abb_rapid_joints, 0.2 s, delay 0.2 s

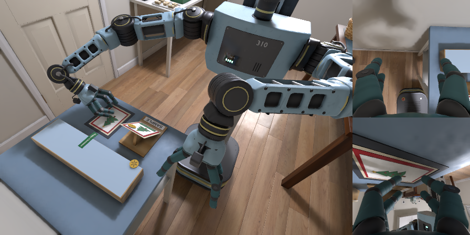R joints 69 65 -85 52 -54 103 -38, 414 -430 37, -30 64 -71, -91 -40 3, 38, tips 19 -27 131, 19 28 131, -19 28 131, -19 -28 131. L joints 104 11 -97 73 -99 76 -28, 610 4 202, 46 -2 -89, -4 -100 0, 112, tips 19 66 131, 19 -66 131, -19 -66 131, -19 67 131. Torso joints 620. Base. Camera 784 18 605, -62 -24 -75, -45 89 9
T_ROB_R: MoveAbsJ [69.2,65.3,-85.4,52.4,-53.8,102.9,-38.0], vmax, fine, tool0;
T_ROB_R: g_MoveTo 38.1;
T_ROB_R: Set_thumb [18.6,-26.6,131.3];
T_ROB_R: Set_index [18.6,27.8,131.0];
T_ROB_R: Set_middle [-18.6,27.6,131.2];
T_ROB_R: Set_ring [-18.6,-27.5,131.2];
T_ROB_L: MoveAbsJ [104.1,11.5,-96.9,73.4,-99.3,76.3,-28.2], vmax, fine, tool0;
T_ROB_L: g_MoveTo 111.7;
T_ROB_L: Set_thumb [18.7,66.3,131.0];
T_ROB_L: Set_index [18.6,-66.1,131.0];
T_ROB_L: Set_middle [-18.6,-66.1,131.0];
T_ROB_L: Set_ring [-18.6,66.5,131.0];
Set_torso [619.8];
Set_base [0.0,0.0,0.0];

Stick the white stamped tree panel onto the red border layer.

T_ROB_R: MoveAbsJ [70.1,52.6,-84.8,31.9,-55.2,105.7,-43.9], vmax, fine, tool0;
T_ROB_R: g_MoveTo 38.9;
T_ROB_R: Set_thumb [18.3,-27.0,131.3];
T_ROB_R: Set_index [18.6,28.4,131.0];
T_ROB_R: Set_middle [-18.6,27.7,131.2];
T_ROB_R: Set_ring [-18.6,-27.6,131.1];
T_ROB_L: MoveAbsJ [104.2,11.5,-96.9,73.5,-99.3,76.3,-28.1], vmax, fine, tool0;
T_ROB_L: Set_thumb [18.7,67.0,130.9];
T_ROB_L: Set_ring [-18.6,66.9,131.1];
Set_base [0.0,0.1,0.0];
